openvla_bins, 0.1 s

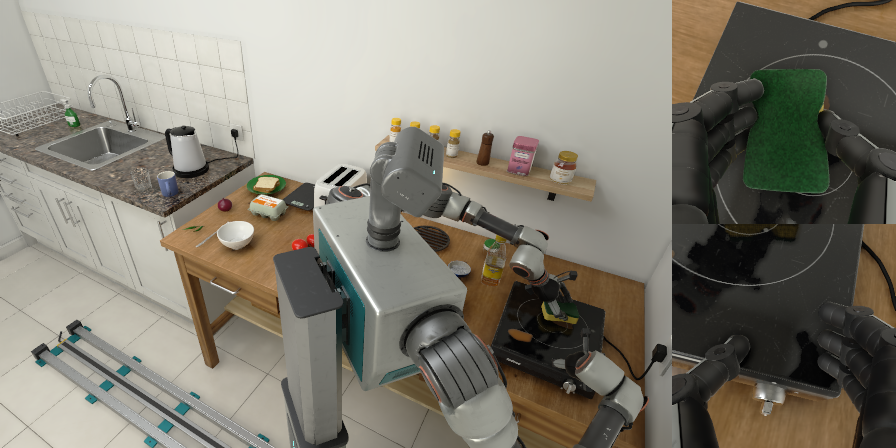R 672 388 1204, 31 21 93, 95 -4 -30, 55, tips 0 -37 145, 23 35 147, 0 35 147, -23 36 147. L 707 260 1348, 66 64 39, -23 67 -71, 46, tips 0 35 145, 23 -24 147, 0 -29 147, -23 -30 147. Base. Camera 1948, -1 -82 -57

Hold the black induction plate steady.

128 128 128 128 128 128 114 128 128 128 128 128 128 128 128 128 128 128 128 111 132 121 128 128 128 63 128 128 128 128 128 128 128 128 128 128 128 128 128 128 128
